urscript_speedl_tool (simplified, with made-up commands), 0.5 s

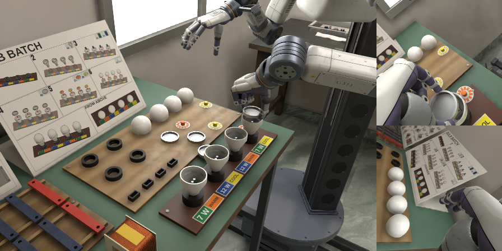R 52 371 1031, -30 94 -15, -84 -34 -43, 96, tips 15 -12 123, 21 106 124, 4 106 125, -13 107 122, -28 104 102. L 177 430 738, 12 98 12, 63 2 -77, 31, tips 15 -14 124, 15 -75 125, 6 -45 65, -10 -41 58, -22 -41 52. Base. Camera 1358, 1 55 84, 100 -1 0

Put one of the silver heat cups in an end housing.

right: speedl(in_tool([0.000, 0.000, 0.000, 0.00, 0.00, 0.00]), a=5)
right: rq_move(0)
right: set_thumb([0.000, 0.000, 0.000])
right: set_index([0.000, 0.000, 0.000])
right: set_middle([0.000, 0.000, 0.000])
right: set_ring([0.000, 0.000, 0.000])
right: set_little([0.000, 0.000, 0.000])
left: speedl(in_tool([0.002, -0.002, 0.023, 0.00, 0.00, 0.00]), a=5)
left: rq_move(214)
left: set_thumb([0.000, 0.000, 0.000])
left: set_index([0.000, 0.000, 0.000])
left: set_middle([0.000, 0.000, 0.000])
left: set_ring([0.000, 0.000, 0.000])
left: set_little([0.000, 0.000, 0.000])
set_base([0.000, 0.000, 0.000])
